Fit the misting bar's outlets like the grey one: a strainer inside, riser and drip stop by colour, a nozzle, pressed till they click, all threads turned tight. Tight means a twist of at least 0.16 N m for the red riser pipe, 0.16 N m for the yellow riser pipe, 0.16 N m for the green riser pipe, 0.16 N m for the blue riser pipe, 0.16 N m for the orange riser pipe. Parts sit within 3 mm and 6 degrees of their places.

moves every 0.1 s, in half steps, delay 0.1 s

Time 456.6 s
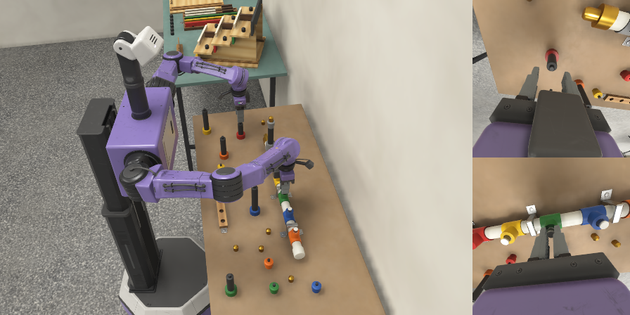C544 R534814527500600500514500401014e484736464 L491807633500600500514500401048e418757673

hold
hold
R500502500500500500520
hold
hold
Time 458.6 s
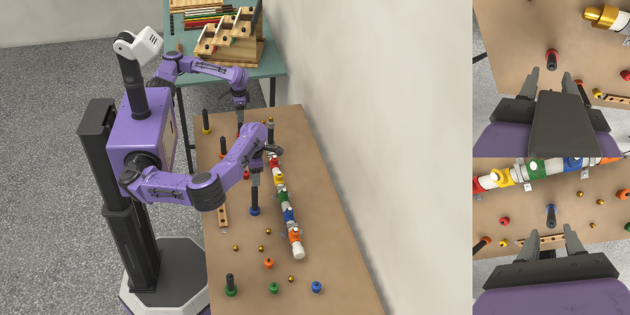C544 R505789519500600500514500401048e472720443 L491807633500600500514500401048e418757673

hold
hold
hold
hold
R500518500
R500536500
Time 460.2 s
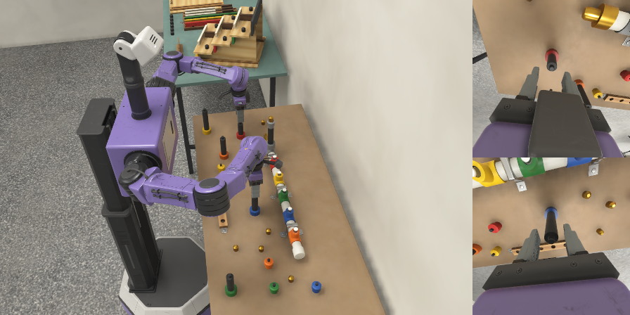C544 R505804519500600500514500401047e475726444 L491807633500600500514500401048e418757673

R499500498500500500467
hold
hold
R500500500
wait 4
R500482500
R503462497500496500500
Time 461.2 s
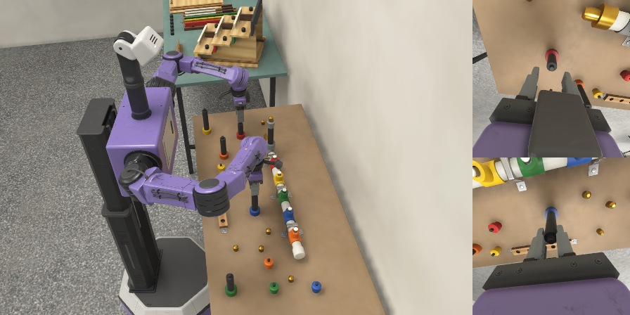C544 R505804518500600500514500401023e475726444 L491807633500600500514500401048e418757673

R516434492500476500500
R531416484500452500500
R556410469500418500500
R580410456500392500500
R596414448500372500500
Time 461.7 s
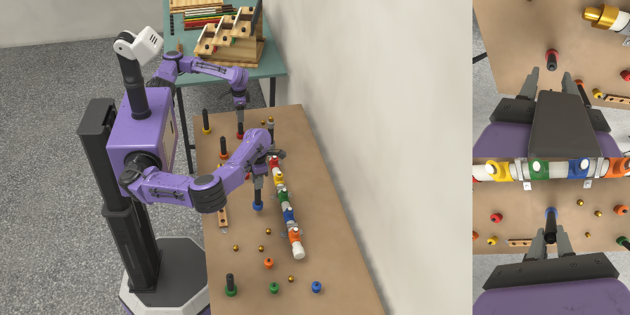C544 R509792516500600500535500406023e472721443 L491807633500600500514500401048e418757673

R601416444500362500500
R601418444500362500500
R595424446500372500500
R583444453500394500500
R566468462499418498500
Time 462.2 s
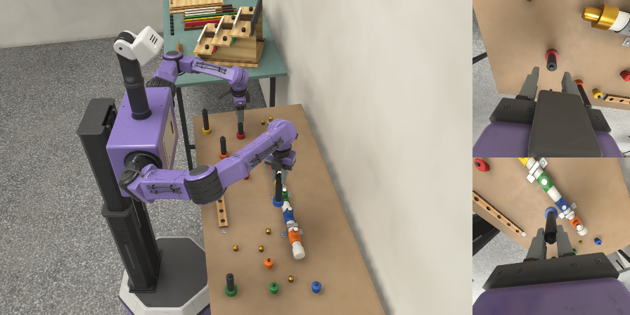C544 R529775505499600500595501469023e470714446 L491807633500600500514500401048e418757673

R541496477499448498500
R522514488
R507520496500488500500
R502518499
hold
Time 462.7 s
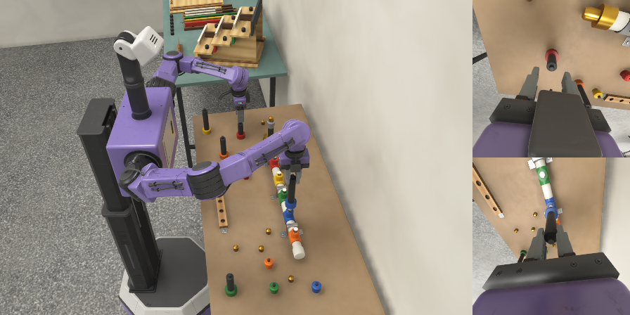C544 R538773501500600500600500506023e472714448 L491807633500600500514500401048e418757673

hold
hold
hold
R498508509 L502514499
R498516517 L502532499e502488501
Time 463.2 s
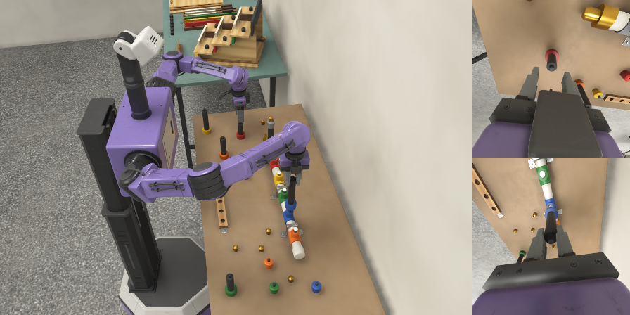C544 R538775501500600500600500507023e472715448 L491807633500600500514500401048e418757673

R497532519 L502550499e502488501
R500540515 L502558499
R498542507 L502552499
R499536502 L499540498
R500528500 L499524498
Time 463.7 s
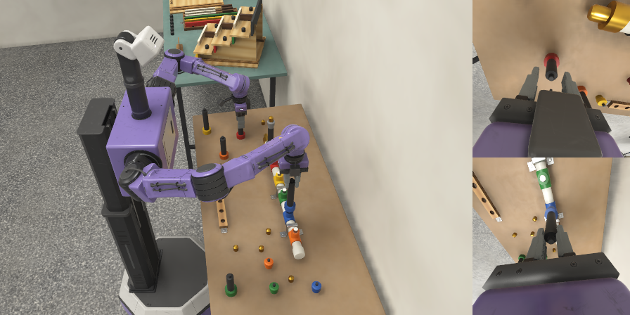C544 R537782504500600500600500507023e474717449 L492816633499600500514500401048e419755674

R500524500500494500500 L500512500499500498460
R500516500500456500500 L500504500499500498460
R500512500500410500500 L500502500500500500467
R500508500500376500500
R500506500502360499500 L500500500
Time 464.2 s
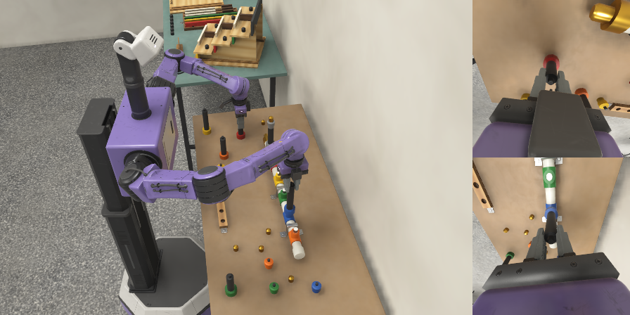C544 R537786504500600500594500534023e475719449 L492819633500600500514500401023e419755674

R500506500500356500500
R498504501500362500500
R496504501500396500500
R498504501500438500500
hold
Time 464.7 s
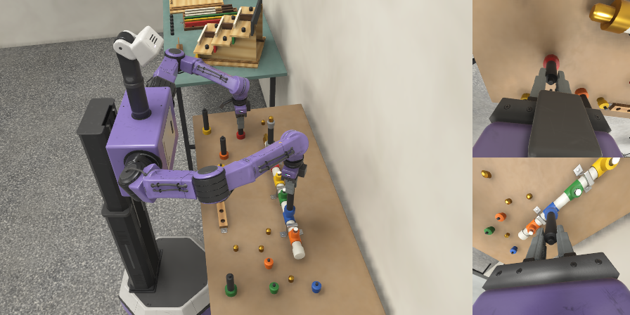C544 R537786504500600500534500594024e475719449 L492819633500600500514500401023e419754674

hold
hold
L500500500
R500504500500522500500 L500490500
R500504500500566500500 L500474500
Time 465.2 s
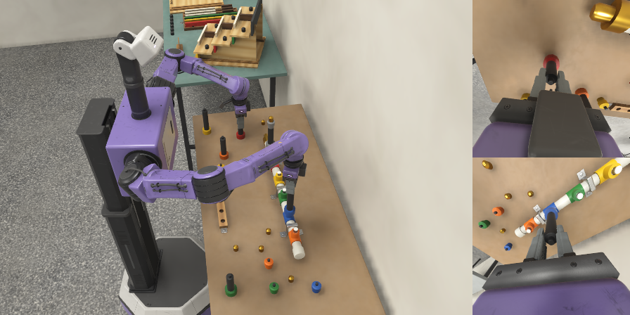C544 R537786504500600500528500596023e475719449 L491819633500600500514500401023e419754674

R500504500500608500500 L500448500
R500504500500634500500 L502420499
R500504500500644500500 L502394499
R499504498500646500500 L501374498
R499504498500648500500 L499364498500502500500
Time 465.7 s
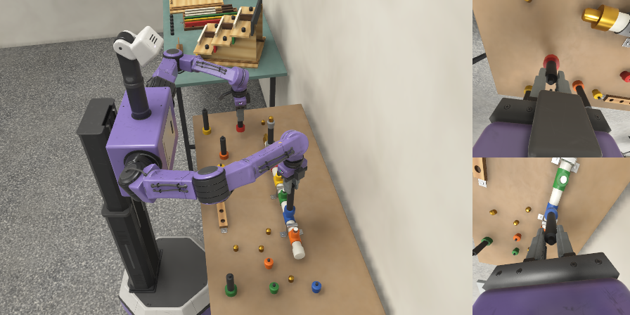C544 R537786504500600500586500552023e475719449 L492805633500600500514500401023e418755674

R499504498500648500500 L499358498500504500500
R499504498500648500500 L506358490
R499504498500648500500 L516360475500506500500
R499504498500648500500 L531372453501506502500
R498504499500648500500 L546390430501506502500e569368472
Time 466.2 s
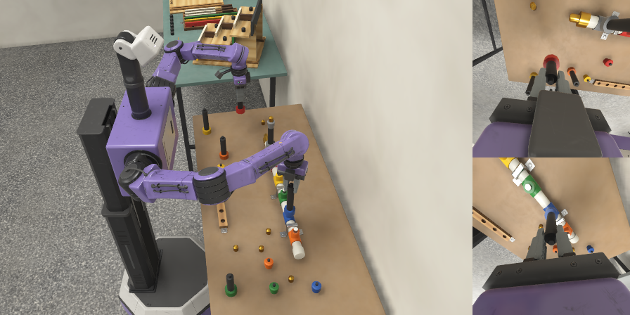C544 R537787504500600500589500455023e475720449 L493777631500600500511500401023e422745674

R498504499500648500500 L559412410500506500500
R498504499500646500500 L569434393499506498500
R498504499500646500500 L573448386499506498500
R498504501500648500500 L576456381498506499500
R498504501500648500500 L576460381498506499500
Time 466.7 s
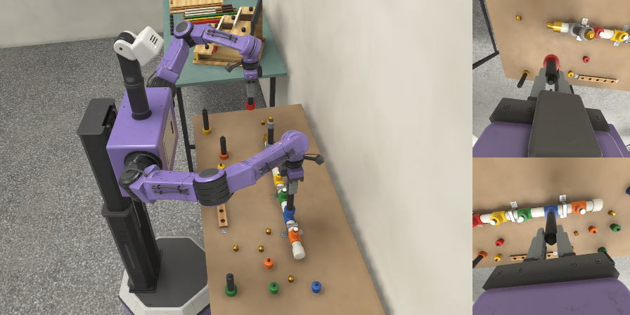C544 R538787504500600500510500401023e475721448 L505761612499600501507501400023e438719665

R498504501500648500500 L578462380498508499500
R498504501500648500500 L579464382
R498504501500648500500 L579466382499506498500e582458394
R498504501500648500500e502514493 L575484385499506498500
R498504501500646500500 L573516392499506498500
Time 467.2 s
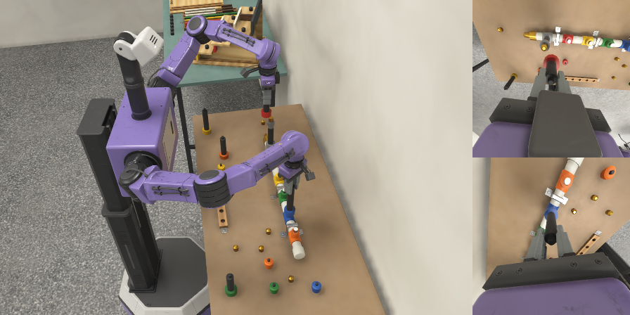C544 R538787503500600500421500439023e475722448 L521753589499600501503501400023e456703645

R498504501500648500500 L560560412498506499500
R498504501500648500500 L541600442498506499500
R498504501500648500500 L521624472e542548493
R499504502500648500500 L510634491e532554510
R499504502500622500500 L504626499e526552514
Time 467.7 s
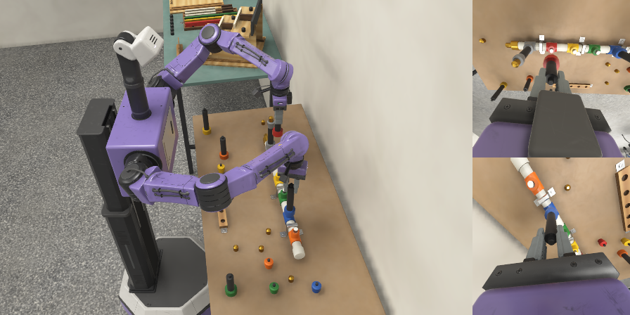C544 R537787503500600500406500534023e476724447 L530768574499600500499500400023e469706631

R501504502500580500500 L502608501e520542511
L501584502e514532507
L499560502e511522503
R500504500500506500500 L501540502e507516502
L501526502
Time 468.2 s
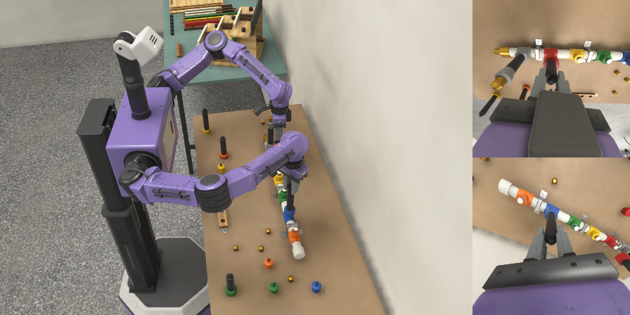C544 R537787503500600500429500571023e476725447 L530787574500600500499500400023e473714633

hold
L501508502
hold
hold
hold
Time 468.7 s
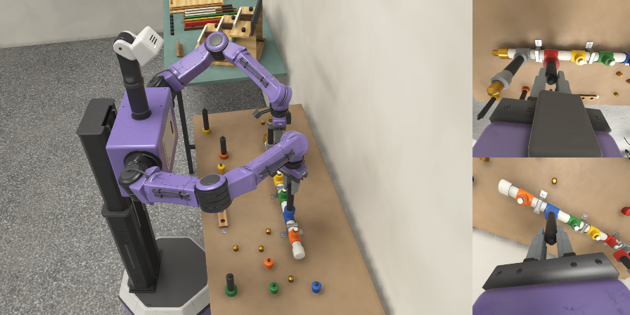C544 R537787503500600500430500571023e476725447 L530789574500600500499500400023e473716633

R500500500500500500500
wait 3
R500502500500458500510 L492506500
R500504500500414500500 L484516500
R500504500500378500500 L482532501
R498502501500364500500 L485540500
